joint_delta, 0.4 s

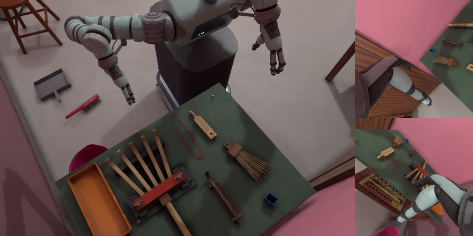R joints -47 64 104 133 138 -98 45, 310 -447 144, 0 0 -100, 100 0 0, 81, tips 13 -10 103, 18 89 104, 3 90 105. L joints 152 34 -72 74 135 -125 117, 530 -67 316, 0 0 -100, -100 0 0, 81, tips 13 10 103, 18 -89 104, 3 -90 105. Torso joints 73. Base. Camera 854 -488 947, -40 16 -90, 47 88 -5

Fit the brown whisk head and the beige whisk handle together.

R497498510506506498505500 L502510500513504500505500 B549461422
